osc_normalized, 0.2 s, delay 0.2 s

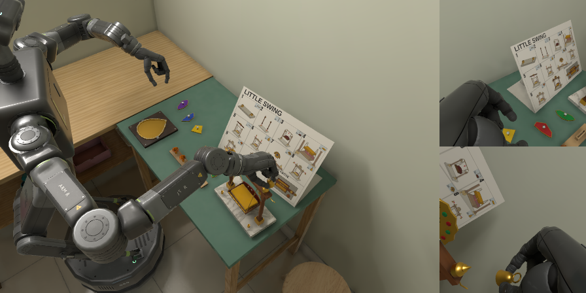R 588 -477 325, 38 -43 -82, 91 34 25, 5, tips 15 31 124, 16 57 125, 6 45 62, -10 42 56, -22 42 51. L 418 93 314, -1 -57 -82, -100 3 -1, 16, tips 15 -25 125, 15 -69 125, 6 -43 74, -10 -40 66, -22 -39 59. Base. Camera 257 -896 1110, 24 59 -77, 92 -38 0

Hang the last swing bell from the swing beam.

[0.054, -0.125, -0.179, 0.087, 0.143, -0.065, 1.00, 0.000, 0.000, 0.000, 0.000, 0.000, 0.000, 0.000, 0.000, 0.000, 0.000, 0.000, 0.000, 0.000, 0.000, 0.000, 0.002, 0.000, -0.001, 0.000, 0.000, 0.000, 0.66, 0.000, 0.000, 0.000, 0.000, 0.000, 0.000, 0.000, 0.000, 0.000, 0.000, 0.000, 0.000, 0.000, 0.000, 0.000, 0.000, 0.000, 0.000]
